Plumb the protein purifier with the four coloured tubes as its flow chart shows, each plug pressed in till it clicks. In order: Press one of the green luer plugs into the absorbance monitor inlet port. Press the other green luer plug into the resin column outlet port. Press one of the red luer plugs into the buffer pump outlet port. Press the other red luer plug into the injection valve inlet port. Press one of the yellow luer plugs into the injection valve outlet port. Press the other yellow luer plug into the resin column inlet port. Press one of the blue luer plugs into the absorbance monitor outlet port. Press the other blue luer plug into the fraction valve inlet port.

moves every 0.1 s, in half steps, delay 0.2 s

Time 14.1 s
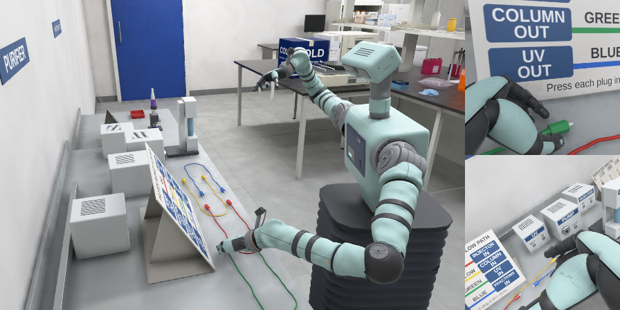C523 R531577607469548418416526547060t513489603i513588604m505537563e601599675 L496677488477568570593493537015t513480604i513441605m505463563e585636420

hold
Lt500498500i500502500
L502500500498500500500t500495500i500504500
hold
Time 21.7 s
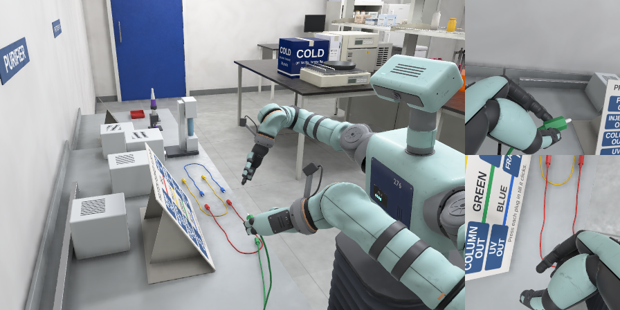C523 R509621498460545420497586550016t513519604i513559605m505537562e557599585 L511602409471556577589486544003t513472604i514451606m505462554e597598336

hold
hold
hold
hold
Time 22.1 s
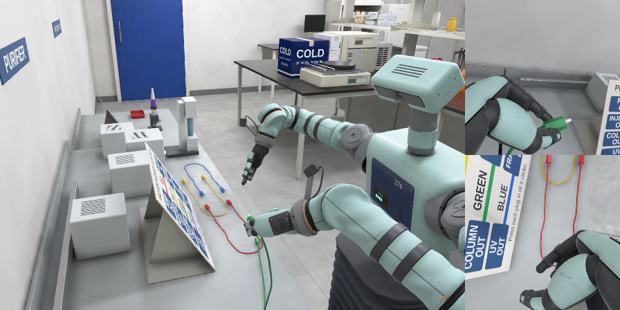C523 R509621498460545420497586550016t513519604i513559605m505537562e557599585 L511602409471556577589486544003t513472604i514451606m505462554e597598336

hold
Rt500496501i500506501
Rt499486501i499516501
Rt500476500i500523500
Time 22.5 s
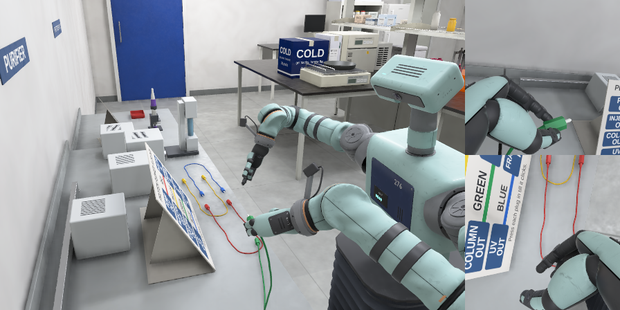C523 R509621498460545420497586550016t513519605i513559605m505537562e557599585 L511602409471556577589486544003t513472604i514451606m505462554e596598336

Rt500475498i500524497
Rt501482497
hold
Rt500496499
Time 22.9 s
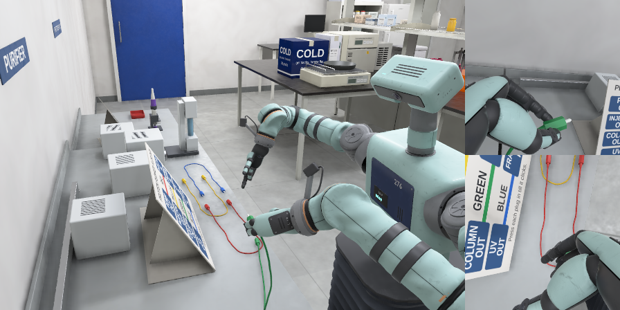C523 R509621498460545420497586550052t512496605i513584605m505537562e557599585 L511602409471556577589486544003t513472604i514451606m505462554e596598336

hold
hold
hold
hold
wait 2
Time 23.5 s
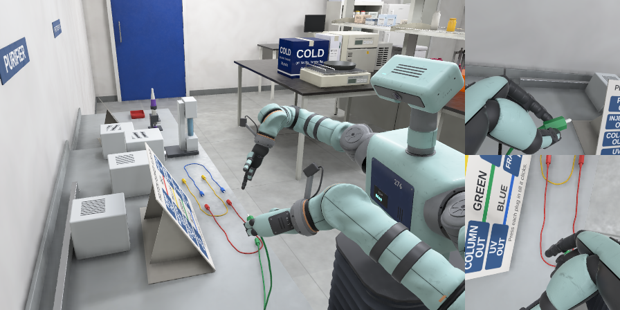C523 R509621498460545420497586550061t512490603i513589603m505537562e557599585 L511602409471556577589486544003t513472604i514451606m505462554e596598336

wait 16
R504506491501508492500t500507501i500494501 L505500504503504499500
R505516481502516484500t500510498i500487495 L506504507503508497500
R508522473504522480500t500514493i500482488 L505508509503510497500
R510526469504526478500t500513487i500486487 L509508510505510498500
R511528468505526476500t500511488i501490491 L511508511505512498500
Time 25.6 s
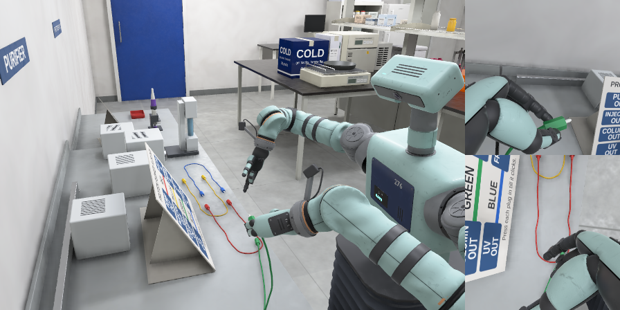C523 R510624496458549424508586551048t513497603i513579603m505537562e554601582 L512603410475555579590484540003t513472604i514451606m505462554e596599336

R514528469507526477500t500511492i501490497 L513506511506512496500
R516530470510528480500t501510497i501495500 L515502510504512495500
R518532471514528482500t501508499i501495500 L518500509501512496500
R519532473517528483500t501503500i501497500 L520500510503510497500
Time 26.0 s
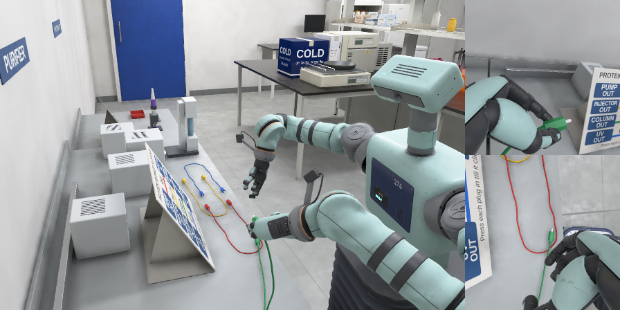C523 R512631489453560436534580550026t513512591i513564591m505537562e544603572 L514605413483552584593480531003t513472604i514451606m505462554e597601336

R518532475521528485500t500501500i500497500 L522498509503510497500
R517532479522526487500 L522496509501510496500
R515532482523526490500t500502500 L522496509501510498500
R514534486525524491500t500500499i500498500 L522496509501510498500
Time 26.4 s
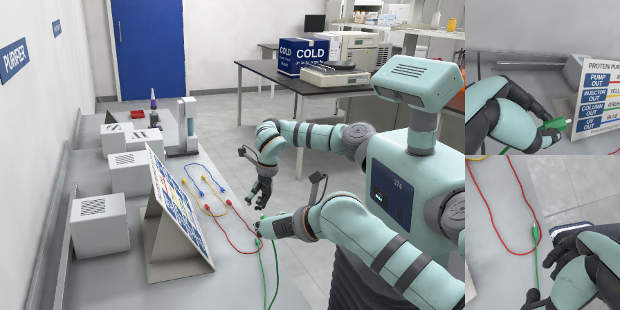C523 R516641483449576459556565551018t514517591i514560591m505537562e533604557 L519606415492551586595477522003t513472604i514451606m505462554e598601335

R515534489527522491500t500504499i501494499m500500498 L522496509501510496500
R514534492527522491500t500500499i500499500m501500500 L523494507501510496500t502495498
R510534495529522492500t500501500i500502500e484492447 L523494507501510498500
R510532497528520494500m500500501e486490447 L523494507501510498500
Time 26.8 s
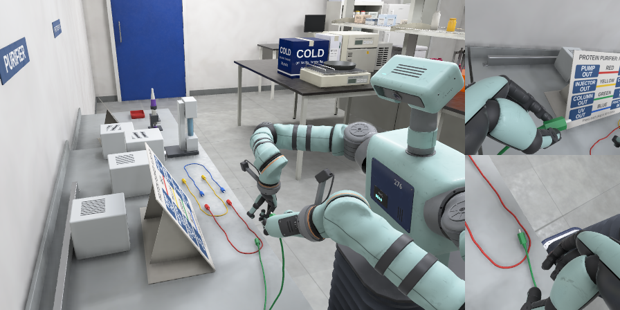C523 R518649481450585485569550552014t514519590i514556591m505537561e528604544 L524605416500550586596475515003t513472604i514451606m505462554e600601335

R511532500528520494500e488490448 L523494507501508498500
R509530504531520493500e491490447 L525494508499508497500
R506528507531518493500e494496448 L528490506499508497500
R503526508529518492500e496498451 L529488507499508497500
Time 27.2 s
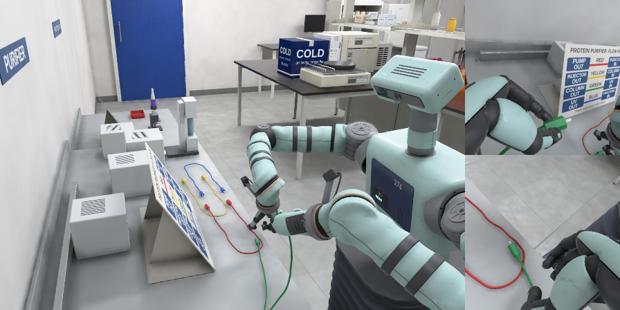C523 R520657481455588513580534550016t514519590i514560591m505537562e526602533 L529605417506550586596473509003t514473604i514451606m505462554e602601334

R505524509529518492500e496494449 L531490508499508497500
R503520510531516493500 L531488508497508497500
R501516513531516491500 L534486507496506499500
R501514513527514491500 L534486507498506499500
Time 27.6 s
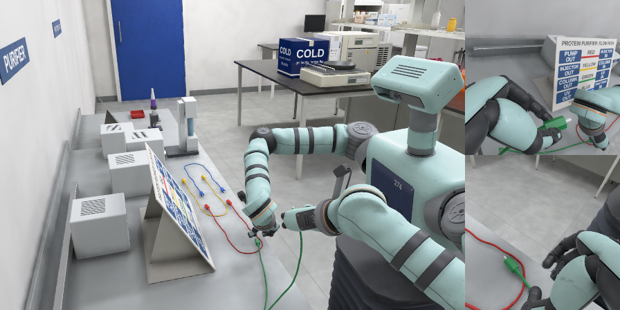C523 R521663484464584540588517544016t514519590i514560591m505537562e525601522 L536603418512551585596471504003t514473604i514451606m505462554e604599334

R500510511524512492500 L531486508499506497500
R500508511519510495500e505494461 L525488508497504497500
R501506509515508495500 L519490505
R502502507508506497500 L513492505498502499500t499495499
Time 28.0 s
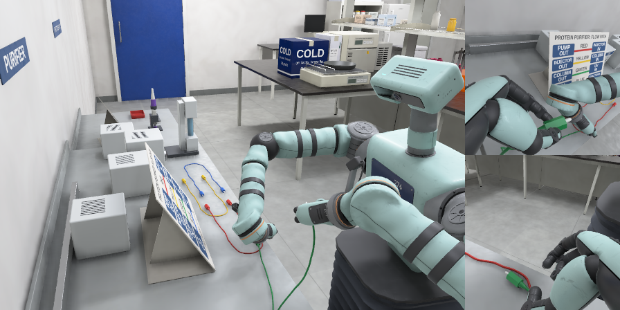C523 R521666487474577559593503537016t514519590i514560591m505537562e526601513 L542600419515553584595470501003t514473604i514451606m505462554e607596333

hold
hold
hold
hold
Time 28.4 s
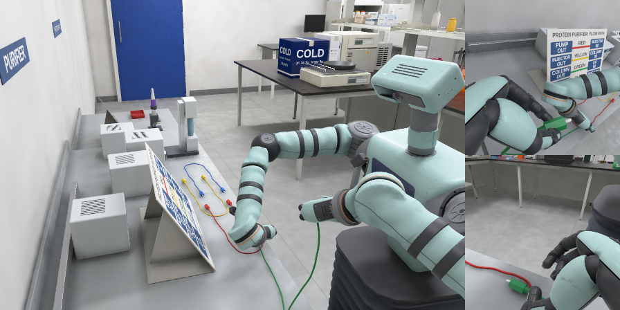C523 R521667487477575562594500535016t514519590i514560591m505537562e526601511 L543600419516553583595470501004t513473604i514451606m505462554e608596333

hold
R502518518499502502500
R501538535501506503500
R500544539500506500500
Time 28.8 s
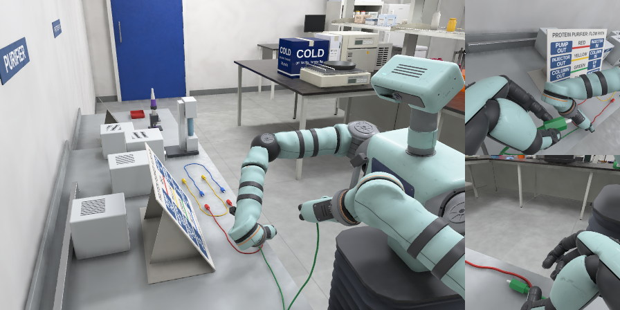C523 R521668489477575562594501534016t514519590i514560591m505537562e526602512 L544600419516553583595470500004t513473604i514451606m505462554e608596333

R499542536500506500500
R500534528
R497524518
R493512508
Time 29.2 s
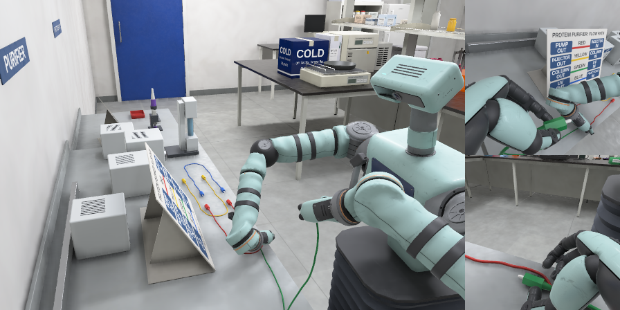C523 R521678496479574564595501530016t514519590i514560591m505537562e526609517 L543600420516553583595470501004t513473604i514451606m505462554e608596333

R488502497
R484498496
R484498498
R484498498
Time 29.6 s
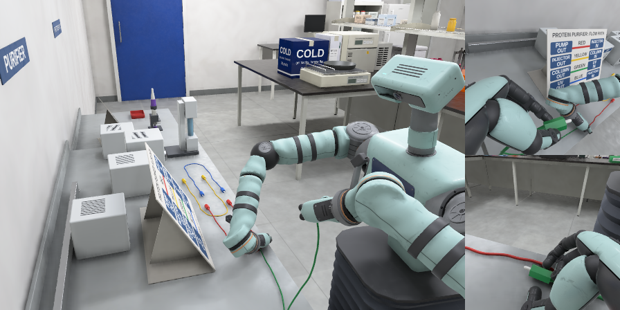C523 R518680496479574564595501530016t514519590i514560591m505537562e526610516 L544600419516553583595470501004t513473604i514451606m505462554e608596333

R484498496m500500501
hold
R499498502i500499500
hold
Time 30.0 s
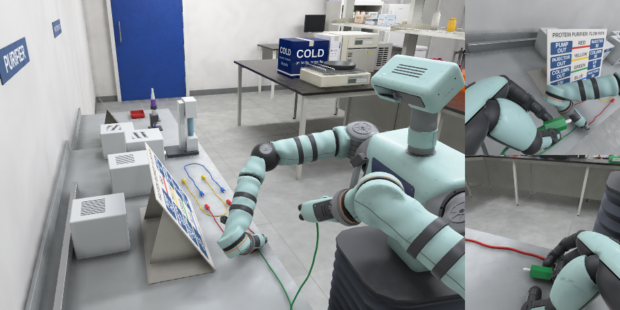C523 R515680495479574564595501530016t514519590i514560591m505537562e526609513 L543600419516553583595470500004t513473604i514451606m505462554e608596333

hold
Lt502495499
Rm501499501
hold
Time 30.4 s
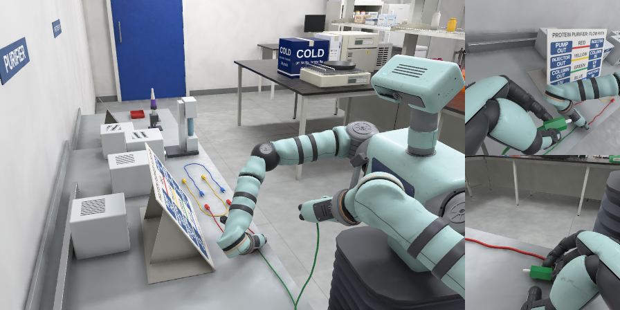C523 R515680495479574564595501530016t514519590i514559591m505537562e526609513 L543600419516553583595470501004t513473604i514451606m505462554e608596333

hold
hold
Ri499500500
hold
